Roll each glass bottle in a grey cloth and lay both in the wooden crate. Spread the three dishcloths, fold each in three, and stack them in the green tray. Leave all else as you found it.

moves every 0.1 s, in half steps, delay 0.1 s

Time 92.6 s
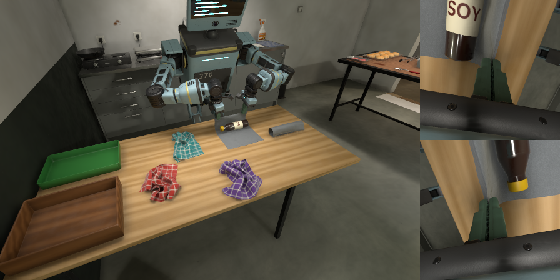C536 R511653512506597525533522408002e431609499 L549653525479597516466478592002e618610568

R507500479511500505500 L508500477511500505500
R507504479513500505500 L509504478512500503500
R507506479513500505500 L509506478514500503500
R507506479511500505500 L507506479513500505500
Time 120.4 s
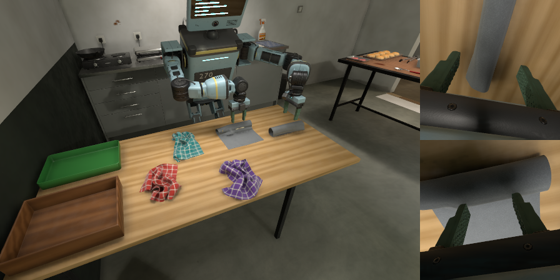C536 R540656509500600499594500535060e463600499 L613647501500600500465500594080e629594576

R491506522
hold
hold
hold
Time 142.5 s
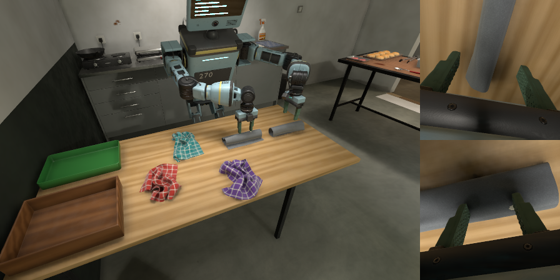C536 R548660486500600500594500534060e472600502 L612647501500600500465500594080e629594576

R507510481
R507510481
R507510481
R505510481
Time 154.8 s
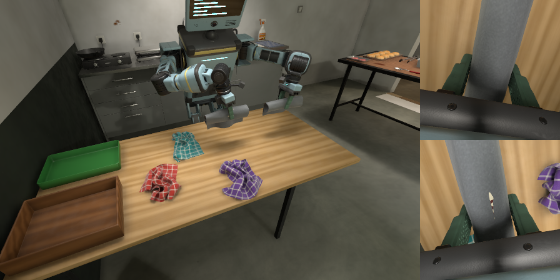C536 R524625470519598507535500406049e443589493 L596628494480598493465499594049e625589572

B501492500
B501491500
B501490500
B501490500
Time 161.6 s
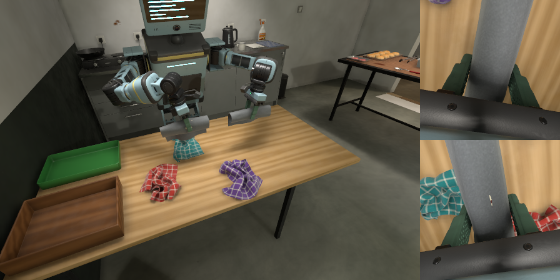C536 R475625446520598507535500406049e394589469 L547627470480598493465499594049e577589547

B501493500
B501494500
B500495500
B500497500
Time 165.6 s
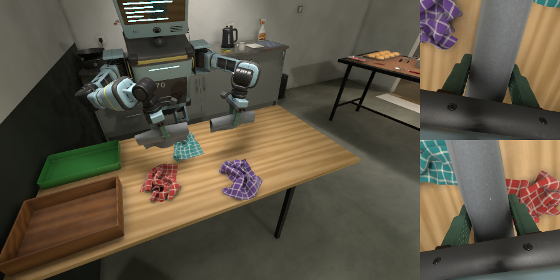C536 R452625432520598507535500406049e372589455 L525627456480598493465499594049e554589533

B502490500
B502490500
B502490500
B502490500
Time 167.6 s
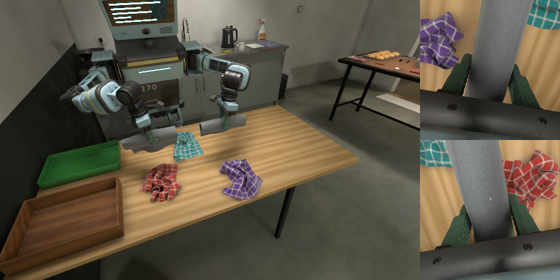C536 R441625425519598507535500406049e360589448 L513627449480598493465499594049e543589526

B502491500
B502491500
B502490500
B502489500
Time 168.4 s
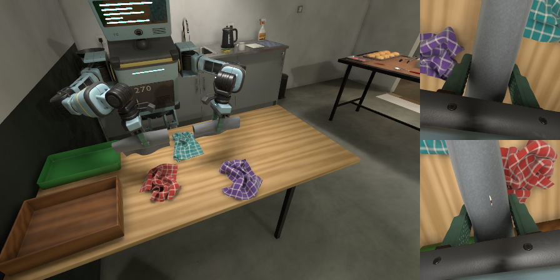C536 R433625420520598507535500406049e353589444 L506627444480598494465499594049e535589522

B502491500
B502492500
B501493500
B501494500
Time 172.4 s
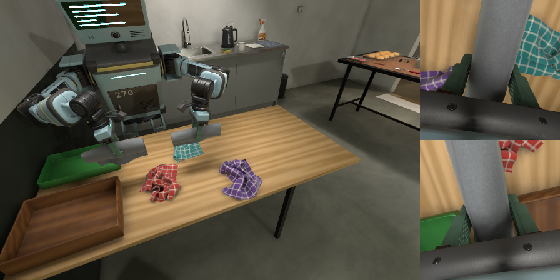C536 R411625406519598507535500406049e330589430 L483627431480598493465499594049e513589508

B502491500
B502490500
B502490500
B502490500
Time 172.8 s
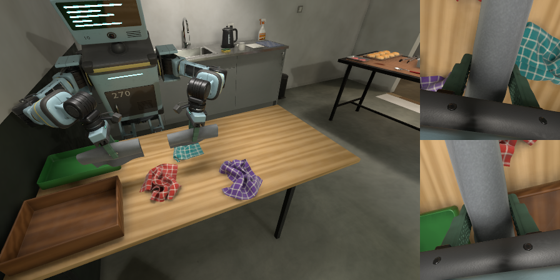C536 R407625404520598507535500406049e326589427 L480627428480598493465499594049e509589505

B502490500
B502490500
B502491500
B501492500
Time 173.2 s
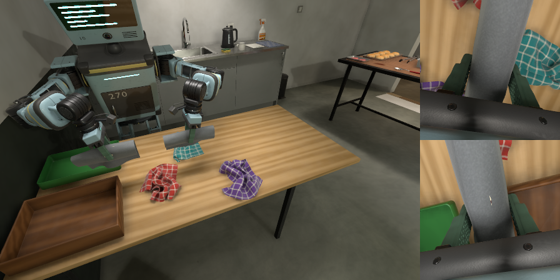C536 R404625401520598507535500406049e323589425 L476627426480598493465499594049e505589503

B501494500
B501495500
B501496500
B501497500
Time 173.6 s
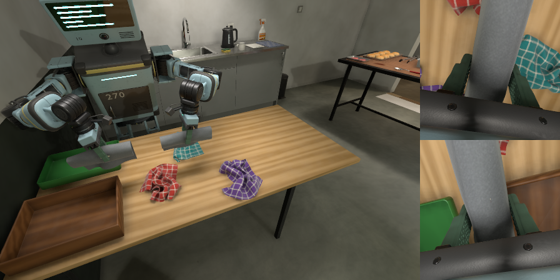C536 R401625400520598507535500406049e320589423 L473627424480598493465499594049e503589502

hold
hold
hold
hold
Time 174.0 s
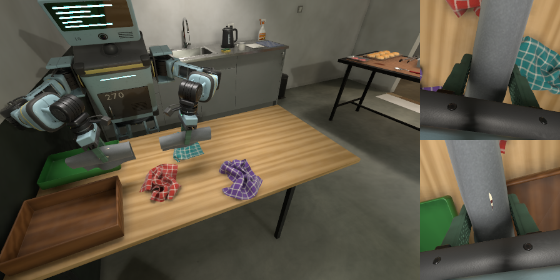C536 R400625399520598507535500406049e319589423 L473627424480598494465499594049e502589501

hold
hold
hold
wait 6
R480502481
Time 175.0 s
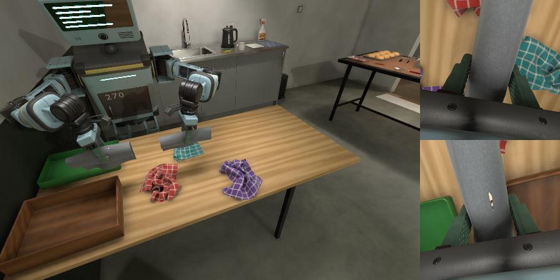C536 R400625399520598507535500406049e320589423 L473627424480598493465499594049e502589501

R460506462
R452506452
R454506452
R453506454
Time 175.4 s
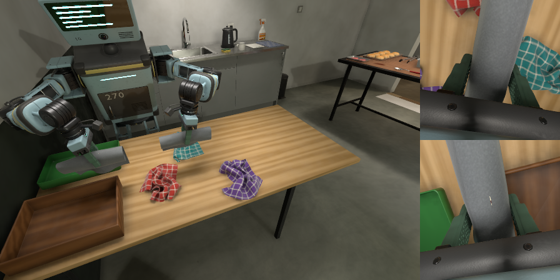C536 R394627393520598508535500406049e316590423 L473627424480598493465499594049e502589501

R453508454500502500500
R453506454
R453508454
R457510455
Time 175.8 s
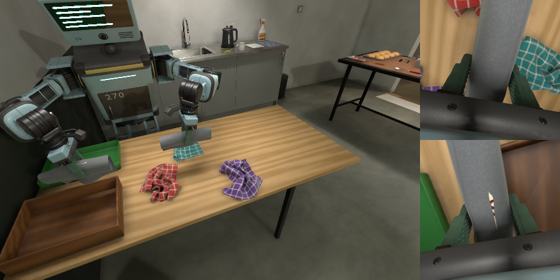C536 R384629382520598508534500406049e312590423 L473627424480598493465499594049e502589501

R463516456
R469524458
R475532459
R481538460498500501500
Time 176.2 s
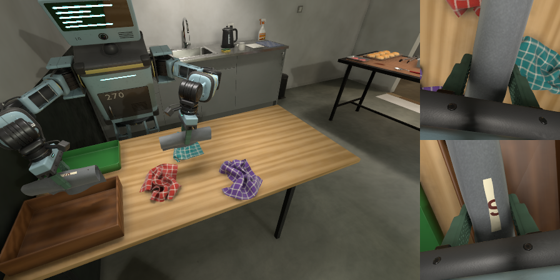C536 R376633373520598508534501406049e312590423 L473627424480598493465499594049e502589501

R486538466
R493522480
R498506493
hold
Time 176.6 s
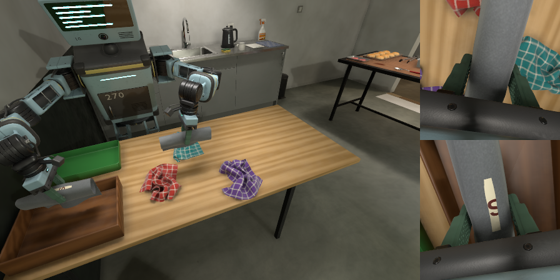C536 R373640366519598507534500406049e315592423 L473628424480598494465499594049e502589501

hold
hold
hold
hold
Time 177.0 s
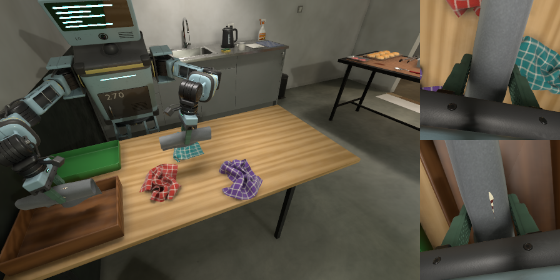C536 R373640366519598507534500406049e316592423 L473627424480598493465499594049e502589501

hold
hold
hold
R500512498
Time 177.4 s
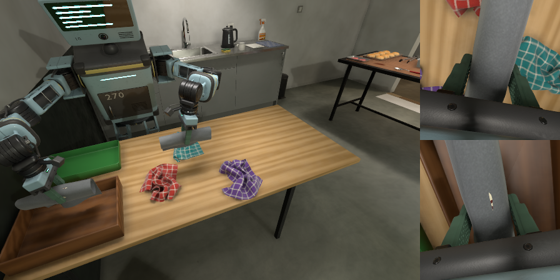C536 R373640366519598507534500406049e316592423 L473627424480598493465499594049e502589501

R501528496
R501538494500498500500
R501538494
R503536495500498500500
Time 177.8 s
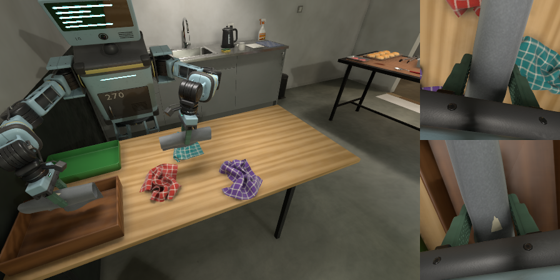C536 R373646365519598507534500406049e317594423 L473627424480598494465499594049e502589501

R503534497500498500500
R500526502
R499518506
R496514509
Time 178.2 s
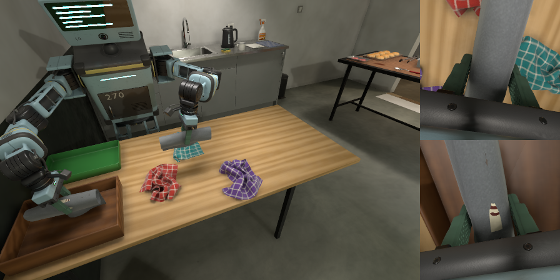C536 R374654364519598507536500407049e320597424 L473628424480598494465499594049e502589501

R495514511
R495514511
R495512511
R495512513
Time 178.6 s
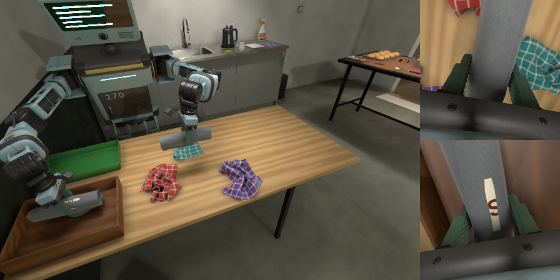C536 R373657366519598507535500407049e316600424 L473627424480598493465499594049e502589501

R495512513
R495512513
R496512516
R494512515
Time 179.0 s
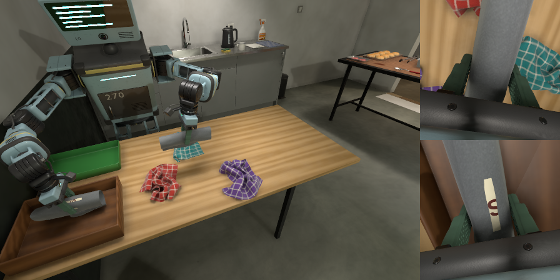C536 R372660369519598507536500407049e313602425 L473627424480598493465499594049e502589501

R494514515
R494514517
R494514517
R495512513
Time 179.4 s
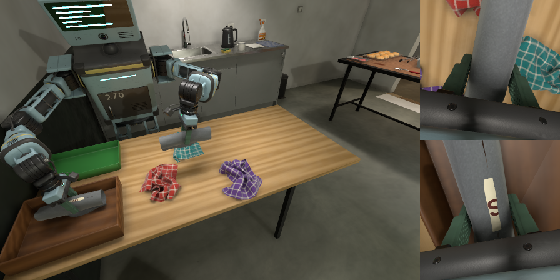C536 R371664372519598507536500407049e309604426 L473627424480598494465499594049e502589501

R492510508
R491506504
hold
hold
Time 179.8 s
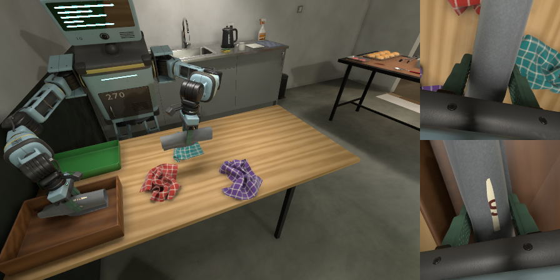C536 R371666375519598507536500407049e307606426 L474628424480598493465499594049e502589501

hold
hold
R489502495
R489506495
R488506497
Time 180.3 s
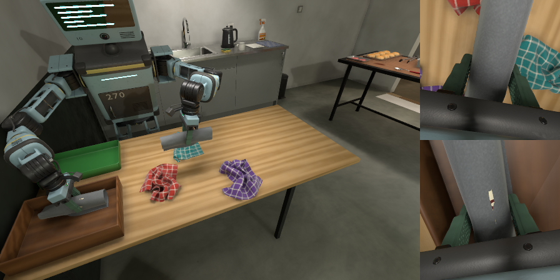C536 R371666375519598507536500407049e307606426 L474628424480598493465499594049e502589501

R488506497
R488506497
R490506498
R490508498
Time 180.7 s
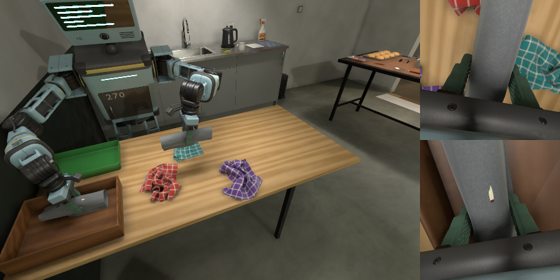C536 R371668375519598507536500407049e307606427 L474628424480598493465499594049e502589501

hold
R491506496
R491508496
R496500499
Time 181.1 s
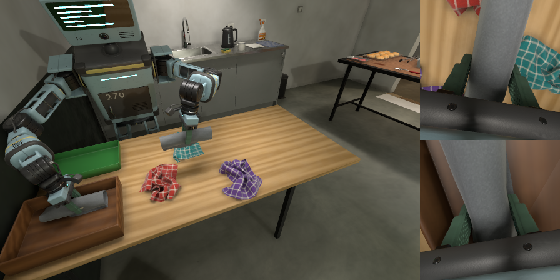C536 R371668374519598507536500407049e307607427 L473628424480598493465499594049e502589501

R494500499
hold
hold
hold
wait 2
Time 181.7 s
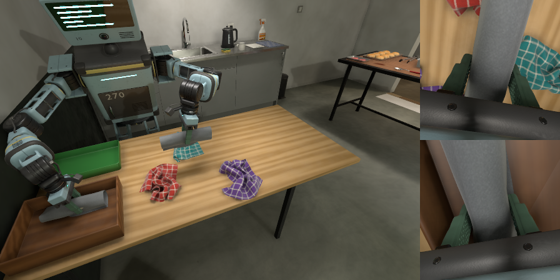C536 R371668375519598507536500407049e307607427 L473627424480598493465499594049e502589501

hold
R492500498e499510504
Re502522507
Re504530509
R496498499
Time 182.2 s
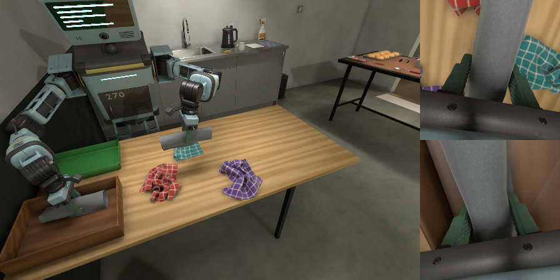C536 R371668375519598507536500407049e308609427 L473628424480598493465499594049e502589501

R495498497
hold
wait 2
R493498496500500500510
R495500497
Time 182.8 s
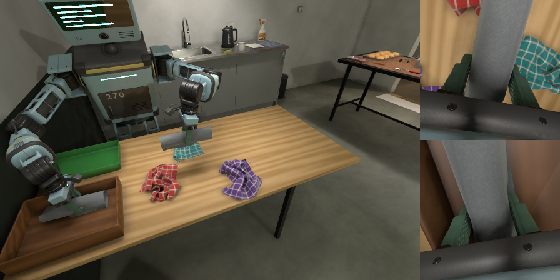C536 R371668375519598508536500407049e308609427 L473627424480598493465499594049e502589501

hold
R495500497500500500490
hold
hold
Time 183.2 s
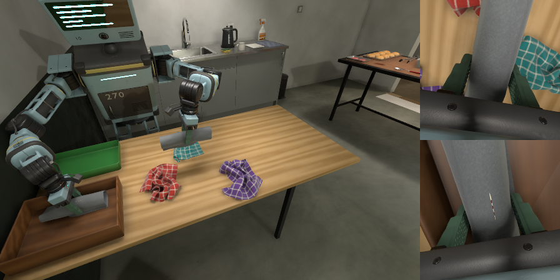C536 R370668375519598508536500407050e308609427 L473627424480598493465499594049e502589501

R497500497498502500507
hold
R495500497500500500507
R497500497
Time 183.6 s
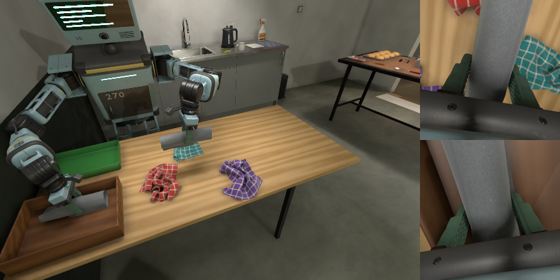C536 R371668375519598507535500406057e307609427 L473628424480598493465499594049e502589501

R499500498500500500507
R500500498
R500500500
R510498502
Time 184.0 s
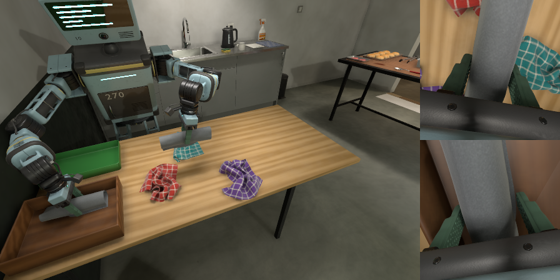C536 R371668375519598507535500407070e308609427 L473627424480598493465499594049e502589501

R521494507
R532492512
R536490513
R526492510
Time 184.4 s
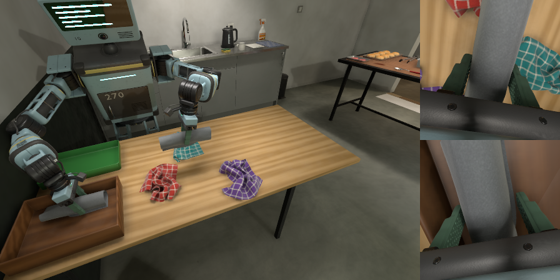C536 R375667376519598507536500407070e310609427 L473627424480598494465499594049e502589501

L500496500
R500500500
hold
hold
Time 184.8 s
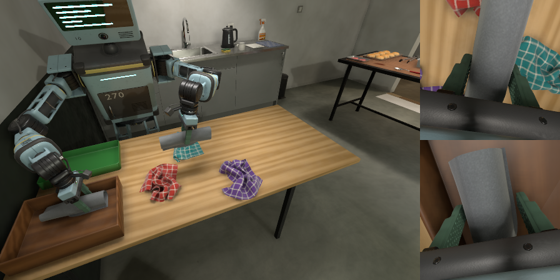C536 R378666377519598507536500407070e312608427 L473627424480598493465499594049e502589501

R502496500
R512482503500500498500
R521466507
R527458508
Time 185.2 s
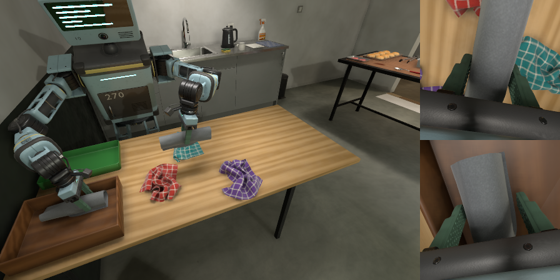C536 R380664378520598507536500407070e312608427 L473627424480598493465499594049e502589501

R529458507
R527458506
R527456506
R528454511500498502500
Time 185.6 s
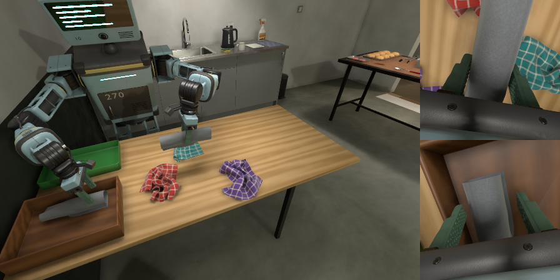C536 R386655379520598507536500407070e316604425 L473627424480598493465499594049e502589501

R530452513499496506500
R530452513496496507500
R530452511496496507500
R528452513496496507500
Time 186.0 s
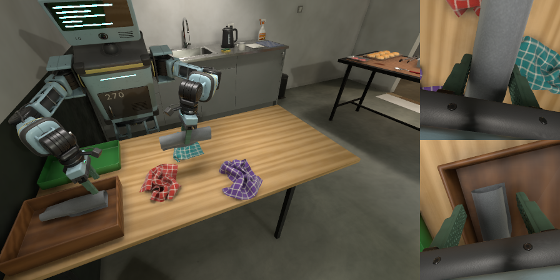C536 R392645382516599506538500407070e321599424 L473627424480598493465499594049e502589501

R530450513498496508500
R530450513498496508500
R528454513496496507500
R517472508
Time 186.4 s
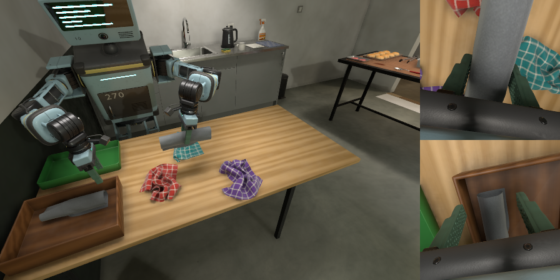C536 R399634384510599504541500409070e328592424 L473627424480598494465499594049e502589501

R506490501500498502500
hold
R500500500
R501496504
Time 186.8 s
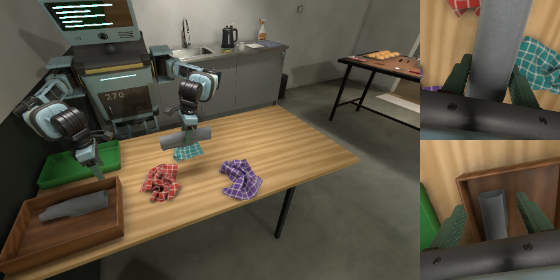C536 R400632385508600504542500409070e331590424 L473627424480598494465499594049e502589501

R513476524500490500500
R529452544500482502500
R536442556498478501500
R536442558498476501500
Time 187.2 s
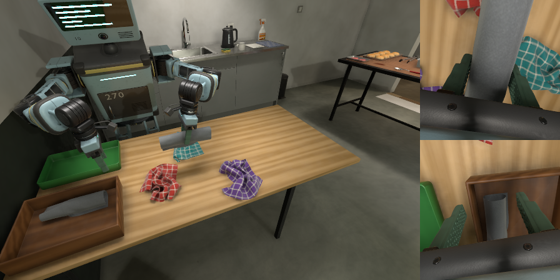C536 R404625391507600504550500413070e333587424 L473627424480598494465499594049e502589501

R534442555500476502500e521458505
R534442555500476502500e525444506
R534446557500478502500e520444509
R529452560500478502500e520450509
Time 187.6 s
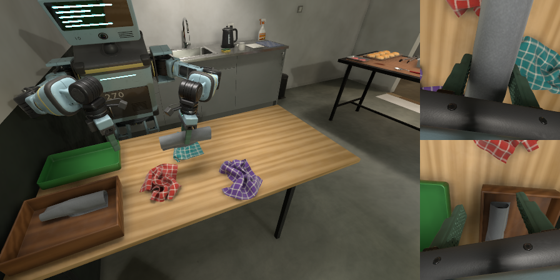C536 R411613403505600504564499424070e337579425 L473627424480598494465499594049e502589501

R524460563498478501500e517456508
R521468567498480501500e508466508
R517476568498482501500e508464508
R514480569498482501500e508468508
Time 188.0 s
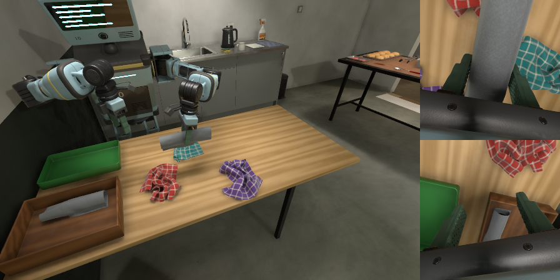C536 R416605417503600503575499434070e340569427 L473627424480598494465499594049e502589501

R514482571498482501500e510476509
R514484571499482504500
R514482569497482503500
R513486567498484501500e515468514 Le500500498
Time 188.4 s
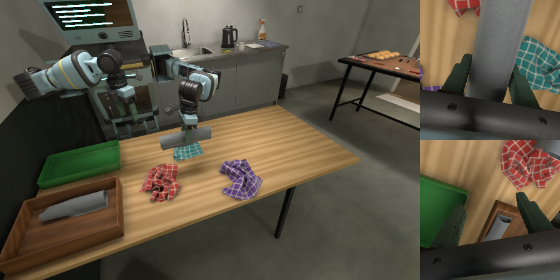C536 R419601432501600501584500445070e343563429 L473627424480598493465499594049e502589501

R507488541500490500500e505466512
R501494515
hold
hold
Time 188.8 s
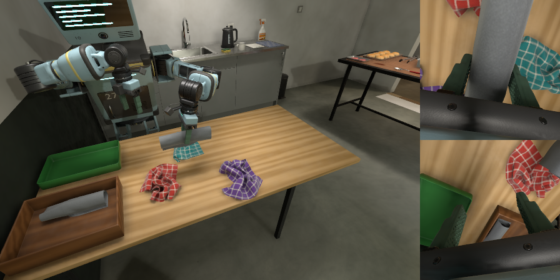C536 R420599440501600500587500451070e344558431 L473627424480598493465499594049e502588501

hold
R500500500
hold
hold
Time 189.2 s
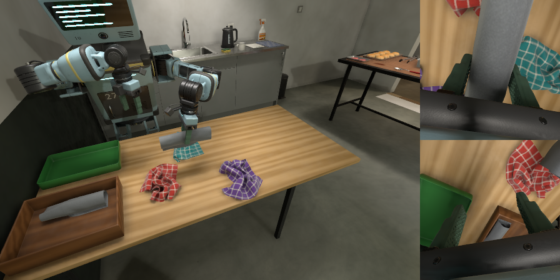C536 R420599440501600500587500451070e344559431 L473627424480598493465499594049e502589501

hold
hold
B500501498
B500501496
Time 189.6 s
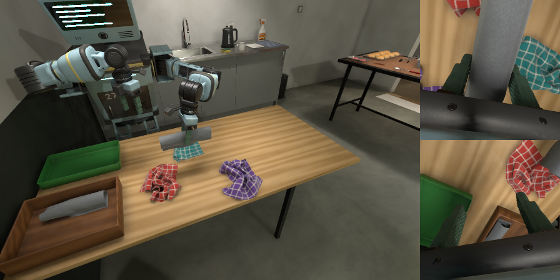C536 R420599439501600500587500451070e344559431 L473627424480598493465499594049e502589501

B500502493
B500502491
B500503488
B500503487
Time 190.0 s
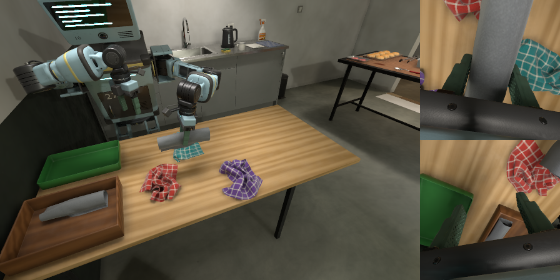C536 R419599439501600500586500449070e343559432 L471627422480598494467499595049e502589499

B500504485
B500504484
B500504483
B500504483
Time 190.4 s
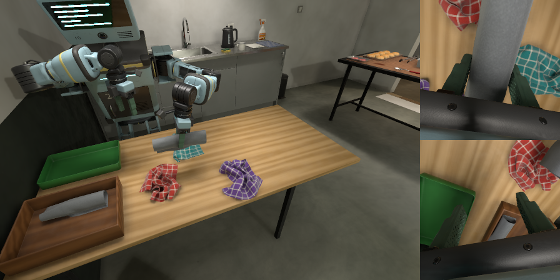C536 R416599437501600500583500445070e340559434 L467627418480598495472499596049e501589494

B500505483
B499504484
B499504485
B500504486
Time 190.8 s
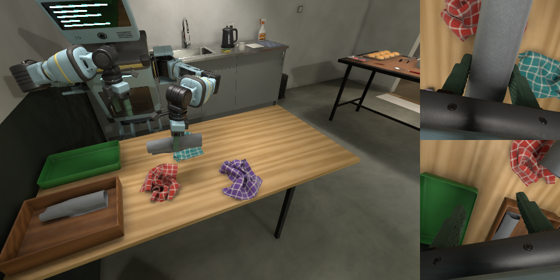C536 R412599436501600500580500441070e336559436 L462627414480598496477499597049e500589488

B500503487
B500502490
B500502492
B500502494
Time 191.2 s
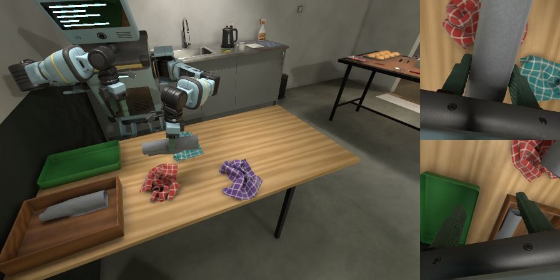C536 R409599435501600500578500438070e333559438 L459627411480598497480499598049e500589484

hold
B500500499
B500500498
B500501495
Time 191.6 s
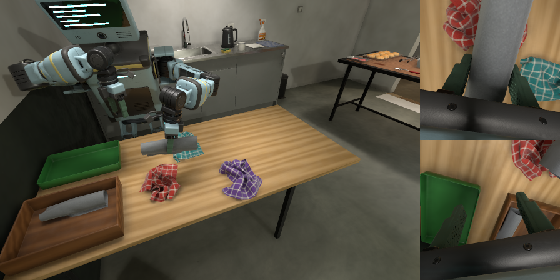C536 R409599435501600500578500437070e332559439 L458627411480598497481499598049e499589482

B500502492
B500503490
B500503489
B500504487
